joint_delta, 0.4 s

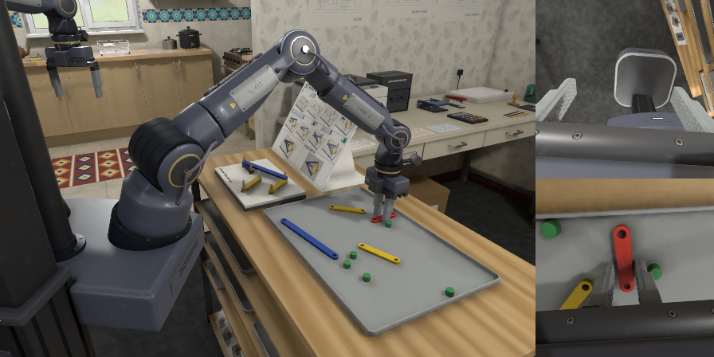R joints 35 51 -43 69 28 53 -19, 345 -656 23, 0 0 -100, -82 -57 0, 23. L joints -16 9 0 97 -20 79 21, 402 191 327, 0 0 -100, 0 -100 0, 110. Torso joints 558. Base. Camera -544 -484 536, 89 14 -42, 14 -99 -2

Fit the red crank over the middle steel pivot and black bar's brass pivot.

R503504503500501495499477 B500500500
